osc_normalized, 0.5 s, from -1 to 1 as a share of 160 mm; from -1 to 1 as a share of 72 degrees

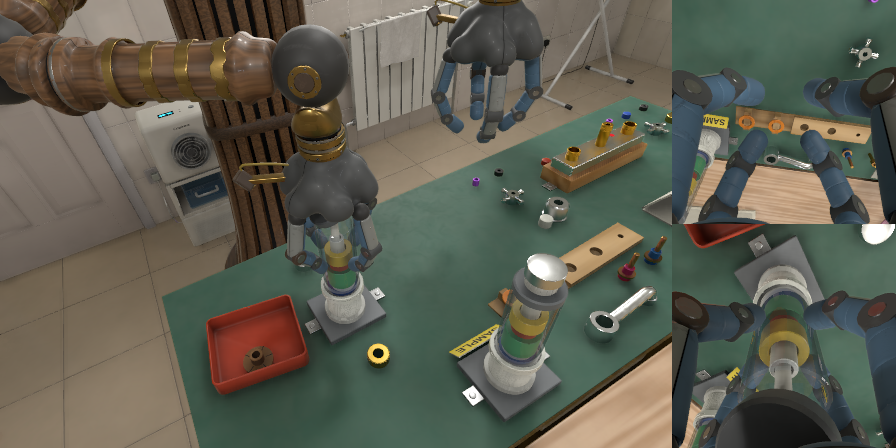R 720 8 156, -1 1 -100, -46 89 1, 51, tips 0 -35 179, 36 0 178, 0 36 179, -35 1 178. L 631 293 258, 0 0 -100, -92 39 0, 52, tips 0 36 179, 36 0 179, 0 -35 179, -36 0 179. Base. Camera 1146 -83 601, -73 16 -67, 30 95 -10

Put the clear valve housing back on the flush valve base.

[0.001, 0.002, -0.054, 0.000, 0.000, 0.000, 0.62, 0.000, 0.000, 0.000, 0.000, 0.000, 0.000, 0.000, 0.000, 0.000, 0.000, 0.000, 0.000, -0.002, 0.001, 0.001, 0.000, 0.000, 0.000, 0.47, 0.000, 0.000, 0.000, 0.000, 0.000, 0.000, 0.000, 0.000, 0.000, 0.000, 0.000, 0.000, 0.000, 0.000, 0.000]
